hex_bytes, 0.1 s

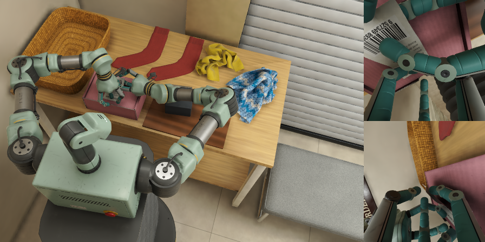R -228 1188 868, -84 27 48, -14 74 -66, 20, tips 0 -17 147, 17 10 146, -15 9 147. L -263 1222 780, 6 99 -14, 97 -9 -23, 32, tips 0 25 146, 18 -10 144, -22 -13 146. Base. Camera 2128, 3 87 49, 100 -4 0

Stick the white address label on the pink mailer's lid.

8377B8805800800800DF5800800800800800800800800800800800800800800800B7E80080080080F7F8802800800800800800800
